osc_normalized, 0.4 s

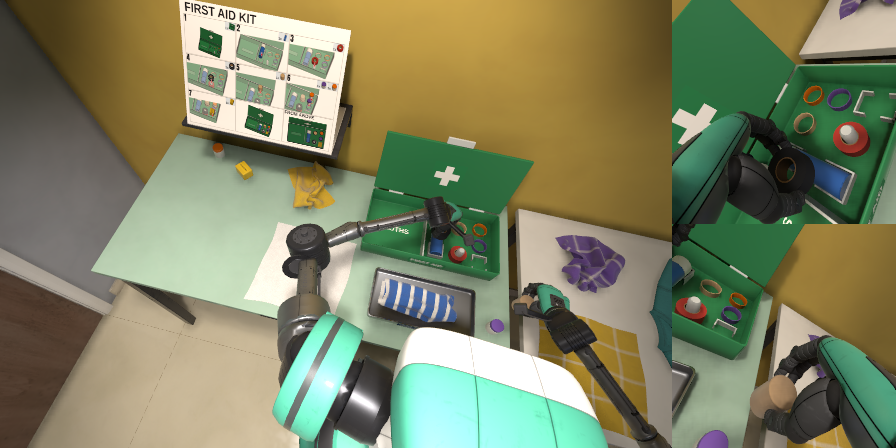R 473 -207 143, 12 1 -99, 99 3 12, 33, tips 16 21 125, 24 70 125, 6 69 125, -10 43 56, -22 42 51. L 592 72 123, 0 0 -100, -93 36 0, 46, tips 15 -16 124, 24 -77 125, 7 -78 125, -10 -42 56, -22 -41 51. Base. Camera -14 181 1019, 45 18 -87, 46 -89 5

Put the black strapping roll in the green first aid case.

[0.000, 0.000, 0.000, 0.000, 0.000, 0.000, 0.63, 0.000, 0.000, 0.000, 0.000, 0.000, 0.000, 0.000, 0.000, 0.000, 0.000, 0.000, 0.000, 0.000, 0.000, 0.000, 0.015, -0.354, -0.077, 0.002, -0.005, -0.270, 0.34, 0.000, 0.000, 0.000, 0.000, 0.000, 0.000, 0.000, 0.000, 0.000, 0.000, 0.000, 0.000, 0.000, 0.000, 0.000, 0.000, 0.000, 0.000]
